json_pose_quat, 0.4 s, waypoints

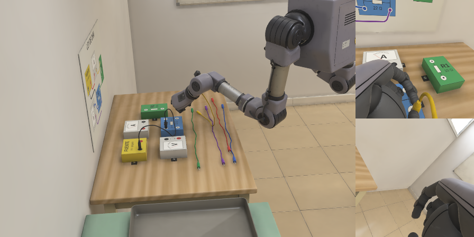R 469 -341 210, 20 -9 -98, 97 -15 21, 11, tips 16 28 108, 23 65 109, 5 44 74, -11 40 66, -27 38 59. L 572 205 105, 39 -52 -76, -69 -71 14, 0, tips 13 -36 108, 22 -56 110, 5 -45 62, -12 -43 55, -28 -40 51. Base. Camera -792 1485 918, 67 -61 -42, -69 -72 -6
{"right": {"position": [0.469, -0.341, 0.210], "rotation": [0.098, 0.758, 0.643, 0.050], "gripper": 0.011, "thumb": [0.016, 0.028, 0.108], "index": [0.023, 0.065, 0.109], "middle": [0.005, 0.044, 0.074], "ring": [-0.011, 0.040, 0.066], "little": [-0.027, 0.038, 0.059]}, "left": {"position": [0.572, 0.205, 0.105], "rotation": [0.188, 0.877, -0.332, 0.291], "gripper": 0.000, "thumb": [0.013, -0.036, 0.108], "index": [0.022, -0.056, 0.110], "middle": [0.005, -0.045, 0.062], "ring": [-0.012, -0.043, 0.055], "little": [-0.028, -0.040, 0.051]}, "base": [0.000, 0.000, 0.000]}

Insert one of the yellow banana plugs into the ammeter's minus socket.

{"right": {"position": [0.469, -0.340, 0.209], "rotation": [0.095, 0.759, 0.642, 0.050], "index": [0.023, 0.066, 0.109], "little": [-0.027, 0.038, 0.058]}, "left": {"position": [0.677, 0.227, 0.115], "rotation": [0.180, 0.882, -0.330, 0.282], "thumb": [0.018, -0.051, 0.100], "index": [0.021, -0.040, 0.099], "middle": [0.005, -0.044, 0.063], "little": [-0.027, -0.040, 0.051]}, "base": [0.000, 0.001, 0.000]}
